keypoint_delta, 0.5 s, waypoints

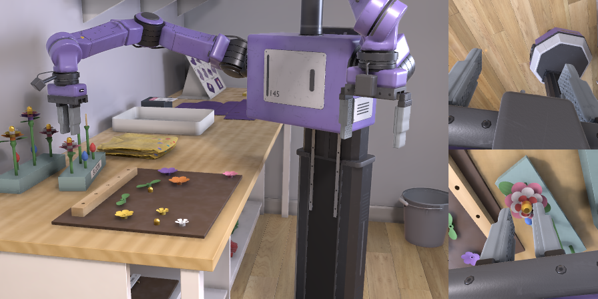R -412 321 1421, 0 100 0, -90 0 43, 24. L 268 230 964, 0 100 0, -74 0 67, 94. Base. Camera 484, 0 26 97, 100 0 0

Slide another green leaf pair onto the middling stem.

R600520500504500492496500508 L501500500 B500500500
